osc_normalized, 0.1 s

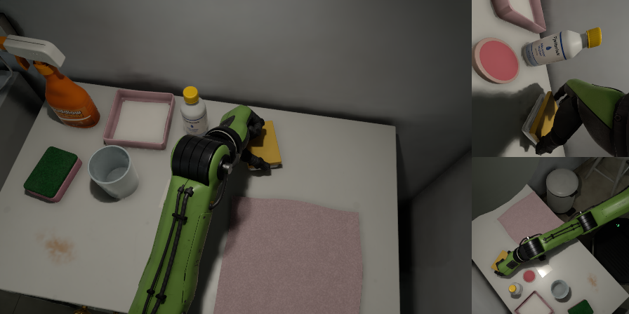R 727 -382 31, 20 -60 -77, 95 31 0, 62, tips 13 -5 124, 15 98 125, 7 45 63, -10 43 56. Camera 363 -402 677, 45 8 -89, 17 -99 -1

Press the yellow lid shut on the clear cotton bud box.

[-0.002, -0.003, -0.006, 0.000, 0.000, 0.000, 0.02, 0.000, 0.000, 0.000, 0.000, 0.000, 0.000, 0.000, 0.000, 0.000, 0.000, 0.000, 0.000]
